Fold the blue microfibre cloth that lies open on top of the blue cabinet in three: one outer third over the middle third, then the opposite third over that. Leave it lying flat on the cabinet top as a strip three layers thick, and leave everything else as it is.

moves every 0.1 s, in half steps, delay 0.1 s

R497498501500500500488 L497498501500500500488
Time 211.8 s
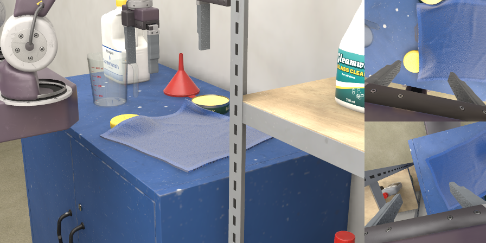C519 R517569562500600500448500585110e456491547 L471592628500600500552500415110e414495622

R489510500500486500500 L493506491500512500500
R478526502500462500477 L485516477500528500477
R469536503500446500500 L480522469500540500500
R465542502500442500489 L479524466500544500489
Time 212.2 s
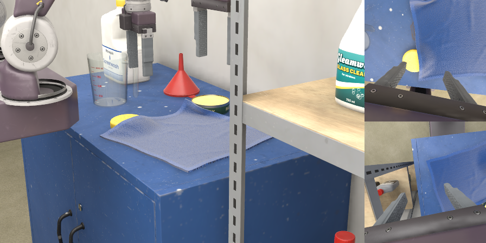C519 R515573562500600500433500575087e455491547 L469595625500600500540500408087e414495622

R467544502500440500500 L481526467500544500500
R468546505500440500489 L480528469498544499489
R468548505501442498500 L482530469498544499500
R469552503500442500489 L482530469500544500490
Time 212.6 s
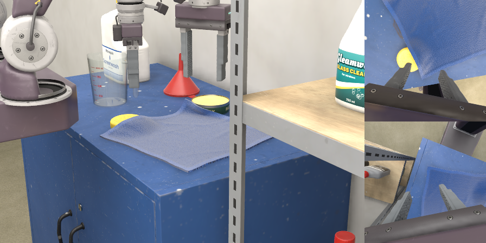C519 R509582563500600500410500544065e452490547 L466600618500600500512500401065e414495619

R470554501500442500500 L482532469500544500500
R470558501500442500491 L482534469498544499490
R469560503500442500500 L482536469498544499500
R471564504500440500491 L483538472500544500491
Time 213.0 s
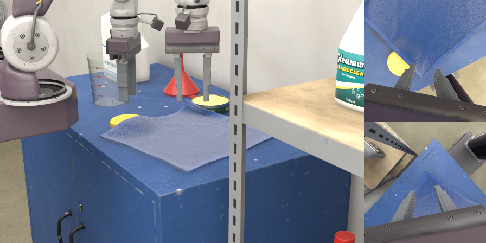C519 R502596563500600500400500496045e453490548 L462608611500600500475500403045e416496616

R473570503500440500500 L483542472500544500500
R475576503502442501494 L484546475498544499494
R478578502502446501500 L487546478498542499500
R480576501501450498500 L487546482500536500500
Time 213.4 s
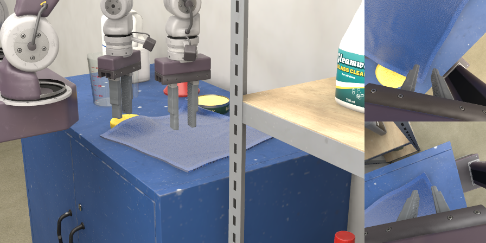C519 R497612564499600500411499454030e458493551 L459618605500600500445500417030e419499612

R484568502501460498500 L490540486500530500500
R489554502501470498500 L493532491498524499500
R493534502501482498500 L494520493499514497500
R496512500500492500497 L494508498501504498497
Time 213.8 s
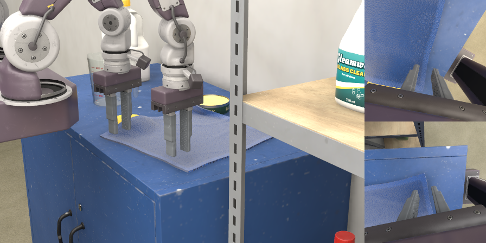C519 R495625564500600500426500433030e467500555 L458626603499600500430499429030e424504609

L496500500500500500497
hold
hold
hold
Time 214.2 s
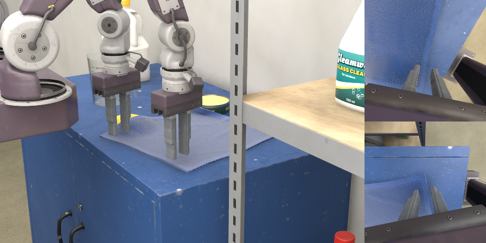C519 R494627564499600500428500430027e468501555 L457627602500600500428500430027e425504609

hold
hold
R496498500
R496496500 L496496500
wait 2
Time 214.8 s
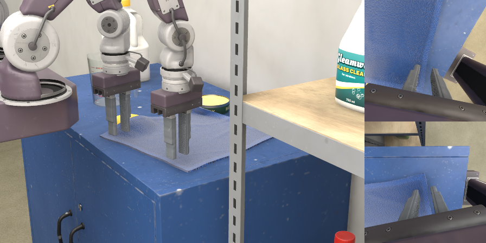C519 R494626564499600500428500430027e468501555 L457626602500600500428500430027e425504609

hold
R501518503 L503518503
R503536503 L508538507
R501540503 L505540508
R499530502 L502530505
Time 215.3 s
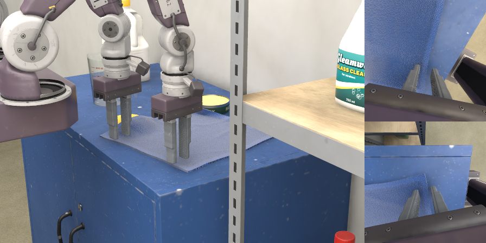C519 R495630564499600500428500430027e471504556 L458630603500600500428500430027e427507609

R497514501 L497516501
L497510501500500500503
L497510501
hold
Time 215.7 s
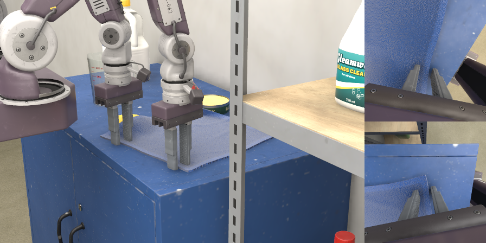C519 R495633565501600501428501430027e473506557 L459633603501600500428501430027e429509609

hold
hold
R499506502499500502492 L499508502499500502490
R499506502499500502482 L500506504499500502480
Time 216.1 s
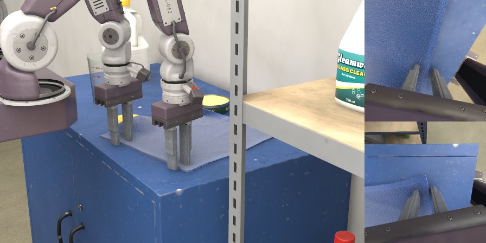C519 R495633565501600501428501430027e473506557 L458633603501600501428501430029e429509609

R499504502
R499504502497500503495 L500506504497500501473
L499506502
R499506502 L499506502
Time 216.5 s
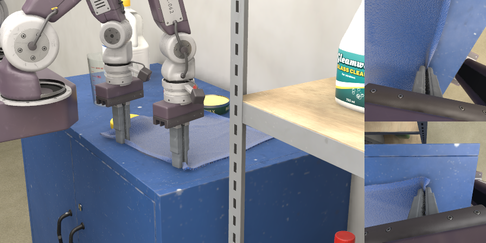C519 R495633565500600500428500430005e473506557 L459633604501600500428501430004e429509609

R501506503500500500500 L499506504
R501502503 L499502502
R498486495500502500500 L500488496499502502500
R492468482500504500500 L497470486499504502500
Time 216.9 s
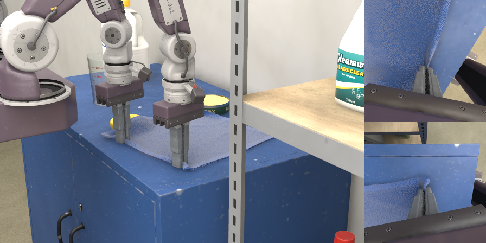C519 R495633565500600500428500430005e473506557 L459633604500600500428500430004e429509609

R484462458499508502500 L495462468500508500500
R476466439500512500500 L492466454500512500500
R471472431500514500500 L490472447500514500500
R470476433497514501500 L490476449500514500500
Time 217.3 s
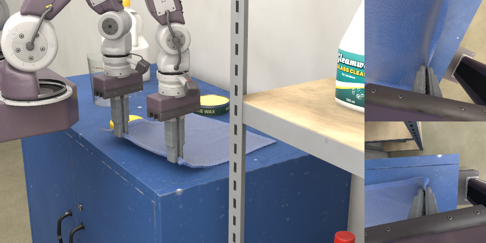C519 R493627557500600501424501435004e468500550 L459627598500600500424500435004e425505606

R469478446497512501500 L486478458500512500500
R471478459497508501500 L484478470499508502500
R481486478 L487486484
L495494496498502499500
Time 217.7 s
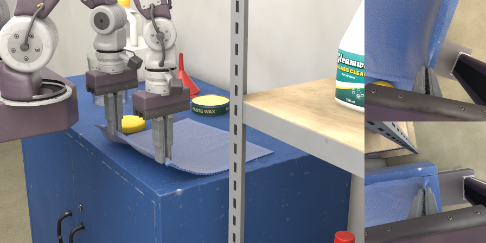C519 R486621545500600501419500441004e462495543 L456621588500600500419500441004e421503602

hold
R499498502500502500500 L499500502
hold
hold
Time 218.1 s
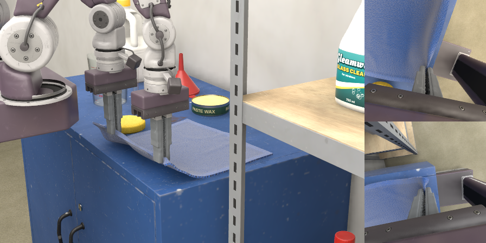C519 R486621544499600500419500442004e462494542 L456621588500600500419500442004e420502602

R511478511 L509478510
R528458521500498500500 L526458523
R542452535500496500500 L540452535500498500500
R556460545 L550460543502496501500
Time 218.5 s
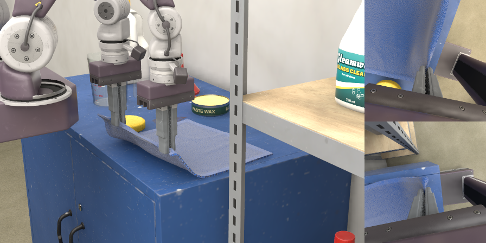C519 R490615547500600500419500441004e459493543 L460616591500600499419500441004e419501604

R564484550500498500500 L558484545
R567510554500498500500 L558512545500498500500
R564534550501498498500 L556534543501498498500
R556548545 L549548540501498498500
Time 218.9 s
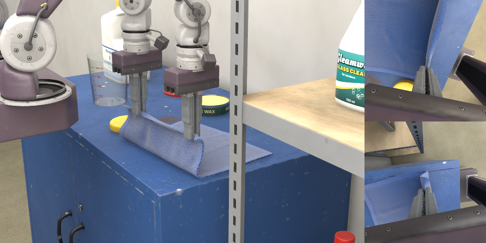C519 R504614558499600499420499440004e463496548 L472614600499600499420499439004e424503609

R541556533 L537556531
R527558523501498498500 L526558523
R514552514 L514550514
R506540507501500498523 L506540507501500498524
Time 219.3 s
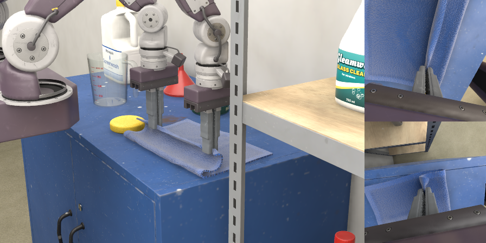C519 R512624564499600499421499439004e474506553 L480625606499600499421499439004e433513612

R499522502 L501522503
R499506502501500498500
hold
L497498501
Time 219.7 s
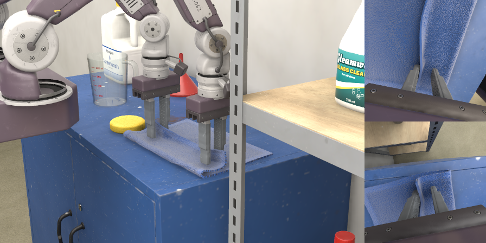C519 R513630565500600500421500439027e478510555 L481630607500600500421500439028e436517612

hold
hold
hold
hold
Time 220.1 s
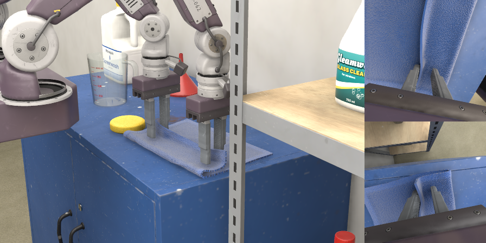C519 R513630565500600500421500439027e478510555 L481630607500600500421500439028e436517612

hold
hold
R521492519 L520492520
R547484539 L541486544499498497500
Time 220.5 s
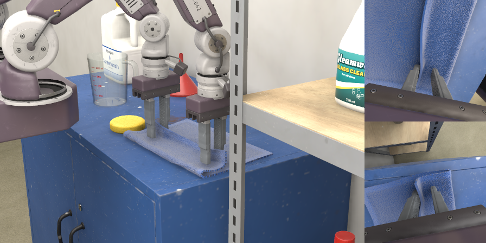C519 R514630565500600500421500439027e478510555 L481630607500600500421500439028e436517612

R565478553 L553480569
R572476559 L554478583498500499500
R573482560 L555482585497500497500
R572492558 L556490579
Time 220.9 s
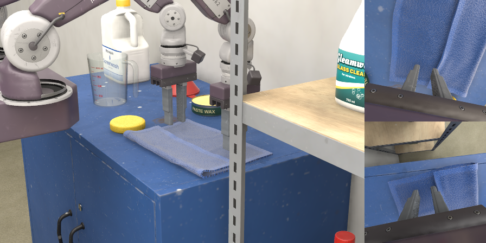C519 R526626575499600500421499439027e481516559 L491627620500600498421499438028e439522620

R564500552 L553498563499500497500
R553502541 L547504546
R529502524 L527504525
L508500507
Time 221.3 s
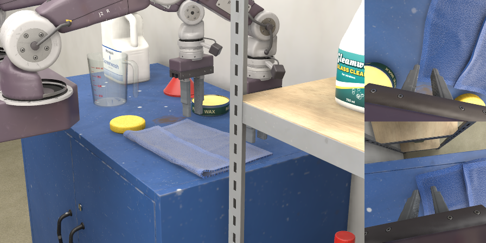C519 R541626586499600499421499439027e487531564 L504626634501600497421499439028e443534628

L498496499
R498496499
hold
hold
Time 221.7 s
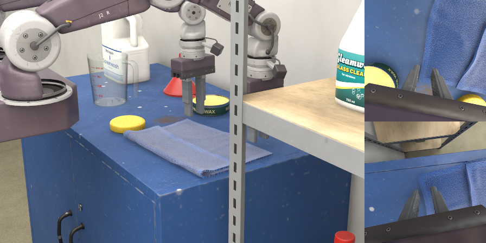C519 R541626587500600500421500439027e487533565 L504626634502600497421500438028e443536628

R497516501 L497518501
R494534500 L494536500
R494536500 L494536500
R496526500501500498491 L496526499501500498491
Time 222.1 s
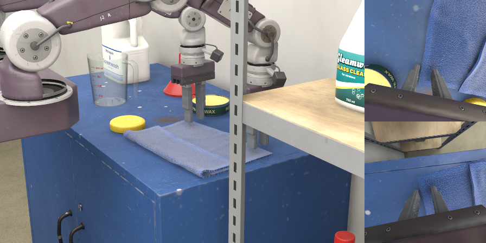C519 R541630587500600500421500439027e488535565 L504630635502600497421499438028e444538628

R496514500 L496514499
R494506498500500500490 L496504499500500500481
R498506499500500500491 L497506501
R498506499500500500491 L497506501500500500495
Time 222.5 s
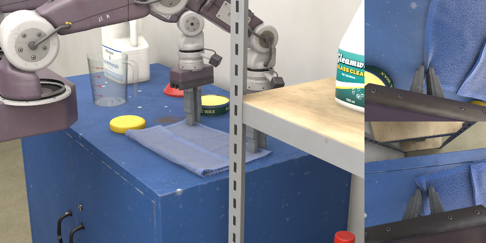C519 R541633586500600500421500439017e488536565 L503633634502600497421500439009e444540628

R498506499500500500495 L496506499500500500495
hold
R496506499
R494502498 L494502498
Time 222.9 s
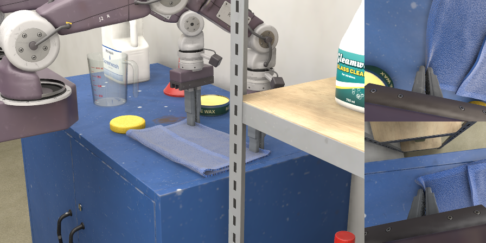C519 R541633586500600500421500439005e488536565 L503633634502600497421500439005e444539628

R491486495 L491486495
R488468491500500500490 L486466491500500500490
R480444486 L478446485
R467434479 L467436479
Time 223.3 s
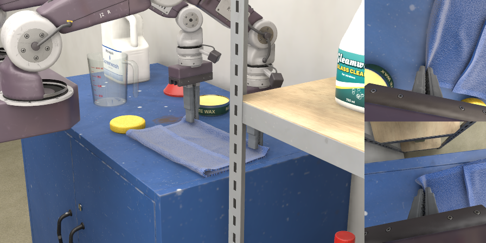C519 R539629585500600500421500439004e487532564 L502629633502600497421500439004e443535628

R458438471 L456440470
R452452464 L451450466
R452466463 L451466466
R458478469 L456478468
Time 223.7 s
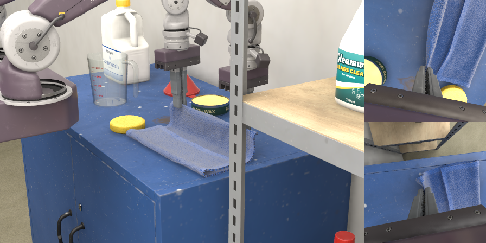C519 R531617579501600500421501439004e480516560 L493617626503600498421501439004e437519624

R475488482 L473488481
R490494494
hold
hold
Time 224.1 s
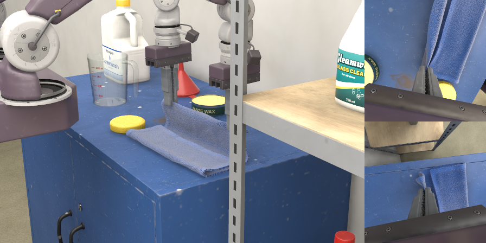C519 R526615575500600500421500439004e477511558 L489615623502600497421500439004e433513622

hold
hold
R473498481 L475498482
R450500462 L453500465
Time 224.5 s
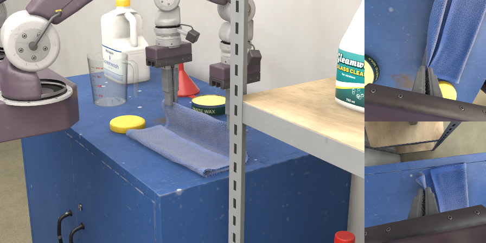C519 R526615575500600500421500439004e477510558 L489615623502600497421500439004e433514622

R432506448 L436506454
R424516446 L431516450
R435532452 L438532455
R452546464 L453546465
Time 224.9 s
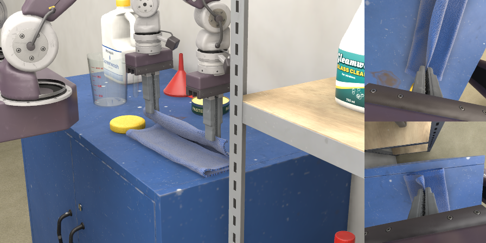C519 R512618564501600501421501439004e471503553 L476618613503600498421501439004e428507617

R471550480 L471552480
R486542492500500500524 L485544490497500501524
R493524497500500500500 L493524497
R494506498
